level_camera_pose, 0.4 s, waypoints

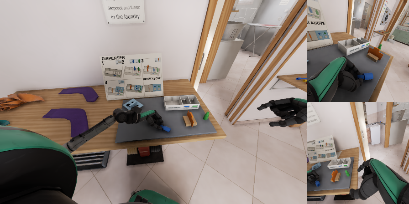R 414 302 247, -75 64 15, 18 -1 98, 39, tips 15 9 124, 15 84 125, 6 43 74, -10 40 66, -21 39 59. L 27 459 319, 66 68 -32, -44 0 -90, 1, tips 15 -35 124, 16 -58 125, 7 -44 68, -9 -40 60, -21 -40 54. Base. Head 21 38. Camera 488, -2 67 74, 100 3 0
R604575312425564515518499598039t500500500i500500500m500500500r500500500l500500500 L507615330566568468456500410001t500500500i500500500m500500500r500500500l500500500 B500500500 E500500

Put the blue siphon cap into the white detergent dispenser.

Ri500501500 L507610330563571470456501410000t501492498i502510497m500500496r500499497l500499498
